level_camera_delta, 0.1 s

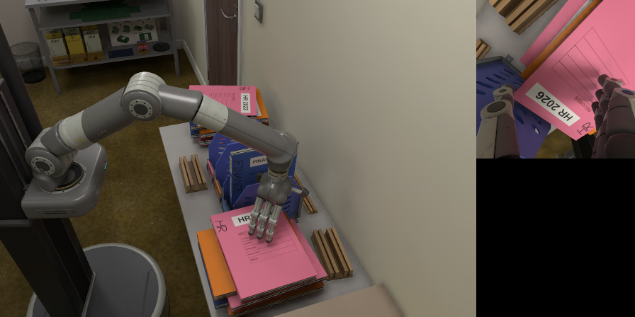R 122 1002 835, -3 100 -5, -47 -6 -88, 152, tips 0 -92 176, 30 88 179, 0 90 178, -30 89 179. Base. Camera 1181, 1 67 74, 100 -1 0

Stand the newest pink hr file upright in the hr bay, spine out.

R501504500501501500500t500499500i500502499m500501500r500502499 B500500500
